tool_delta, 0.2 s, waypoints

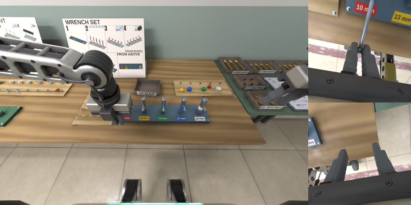R 378 261 230, 0 98 21, 100 0 -1, 44. L -122 343 201, 0 100 0, 100 0 -2, 9. Base. Head 0 50. Camera 427, 0 77 64, 100 0 0

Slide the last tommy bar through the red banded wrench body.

R500500500500500501500 L509500500500501499491 B500500500
